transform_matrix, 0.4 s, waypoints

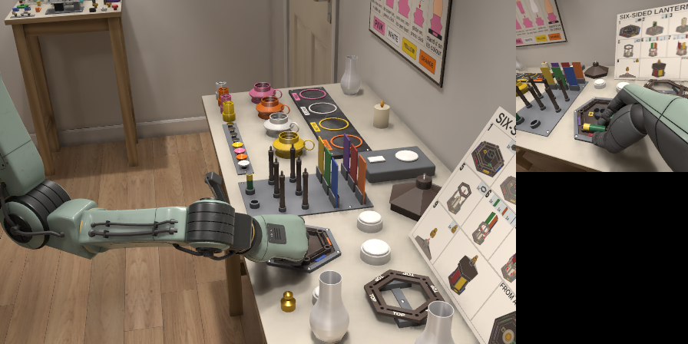R 559 -221 876, 20 62 -76, 95 -32 -1, 5, tips 20 38 149, 21 73 151, 8 52 90, -13 48 80. Base. Camera 132 -1091 1556, 36 80 -47, 90 -43 -3
matrix: 0.246 0.949 0.199 0.559 0.721 -0.317 0.616 -0.221 0.647 -0.008 -0.762 0.876; gripper: 0.005; thumb: 0.020 0.038 0.149; index: 0.021 0.073 0.151; middle: 0.008 0.052 0.090; ring: -0.013 0.048 0.080
base: 0.000 0.000 0.000

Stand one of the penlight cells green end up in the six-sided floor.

gripper: 0.000; thumb: 0.020 0.043 0.149; index: 0.023 0.065 0.149; middle: 0.008 0.052 0.089; ring: -0.013 0.049 0.079
